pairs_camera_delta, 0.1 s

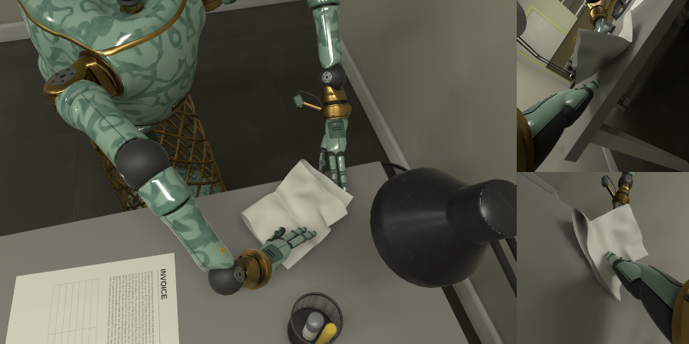R 42 184 804, 17 53 83, 72 -64 26, 25, tips 46 87 63, 22 121 81, 4 129 85. L 170 -12 931, 10 69 72, -6 -72 70, 24, tips 46 -87 62, 22 -120 81, 3 -127 88. Camera 1505, 0 -55 -84

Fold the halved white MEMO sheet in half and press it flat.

R: position x=+0 y=+3 z=+7 rotation rx=-0.1 ry=+0.1 rz=+0.0 grip=+1 thumb thumb_x=+0 thumb_y=+0 thumb_z=+0 index index_x=+0 index_y=+0 index_z=+0 middle middle_x=+0 middle_y=+0 middle_z=+1 | L: position x=-30 y=-2 z=+4 rotation rx=+0.7 ry=-3.1 rz=-4.5 grip=+1 thumb thumb_x=+1 thumb_y=+0 thumb_z=+0 index index_x=+0 index_y=+0 index_z=+0 middle middle_x=+0 middle_y=-2 middle_z=-3
